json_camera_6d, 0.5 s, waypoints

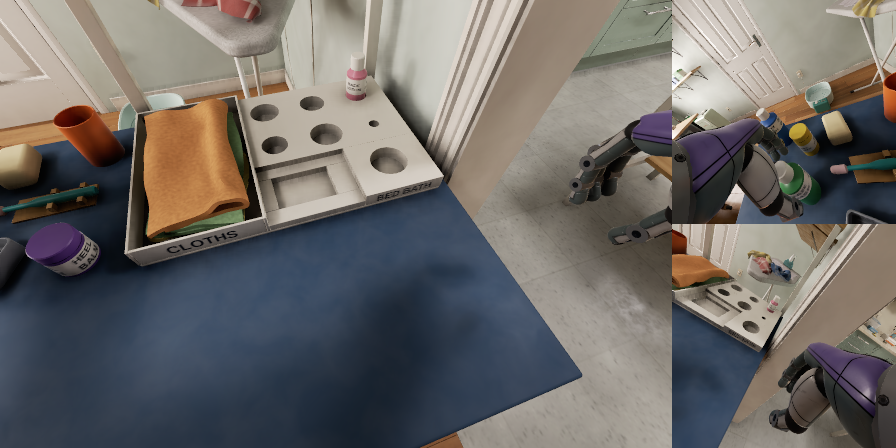R 264 -13 290, 0 56 83, -22 -81 54, 34, tips 15 22 124, 21 71 126, 4 71 125, -12 72 122. L -546 -24 335, 0 56 83, 68 60 -41, 64, tips 14 -7 124, 24 -86 125, 6 -86 126, -10 -40 66. Base. Head 8 56. Camera 356, 0 -56 -83
{"right": {"position": [0.264, -0.013, 0.290], "rotation": [-0.976, 0.180, -0.123, -0.218, -0.810, 0.544], "gripper": 0.034, "thumb": [0.015, 0.022, 0.124], "index": [0.021, 0.071, 0.126], "middle": [0.004, 0.071, 0.125], "ring": [-0.012, 0.072, 0.122]}, "left": {"position": [-0.546, -0.024, 0.335], "rotation": [0.731, -0.566, 0.382, 0.683, 0.605, -0.410], "gripper": 0.064, "thumb": [0.014, -0.007, 0.124], "index": [0.024, -0.086, 0.125], "middle": [0.006, -0.086, 0.126], "ring": [-0.010, -0.040, 0.066]}, "base": [0.000, 0.000, 0.000], "head": [0.138, 0.978]}

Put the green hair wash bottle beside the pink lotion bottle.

{"right": {"position": [0.264, -0.013, 0.290], "rotation": [-0.976, 0.180, -0.123, -0.218, -0.810, 0.544], "gripper": 0.034, "thumb": [0.015, 0.022, 0.125], "index": [0.021, 0.071, 0.126], "middle": [0.004, 0.072, 0.126], "ring": [-0.012, 0.071, 0.122]}, "left": {"position": [-0.546, -0.013, 0.350], "rotation": [0.731, -0.566, 0.381, 0.682, 0.605, -0.410], "gripper": 0.064, "thumb": [0.015, -0.007, 0.124], "index": [0.024, -0.087, 0.125], "middle": [0.006, -0.086, 0.126], "ring": [-0.010, -0.041, 0.065]}, "base": [0.000, 0.000, 0.000], "head": [0.138, 0.975]}
